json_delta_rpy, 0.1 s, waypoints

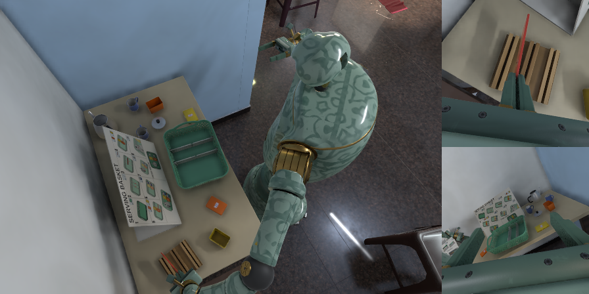R 269 -370 331, 73 68 -7, 62 -71 -33, 110. L 299 638 85, 51 -23 -83, -42 -91 -1, 3. Base. Camera 135 611 1310, 15 -41 -90, -94 -35 0

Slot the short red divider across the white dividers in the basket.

{"right": {"position": {"x": 0.5, "y": -0.6, "z": 0.4}}, "left": {"position": {"x": -1.7, "y": -52.1, "z": 23.9}, "rotation": {"roll": -0.4, "pitch": 0.6, "yaw": -0.5}, "grip": 0.00}, "base": {"forward": 0.2, "left": 0.2, "turn_left": 0.0}}
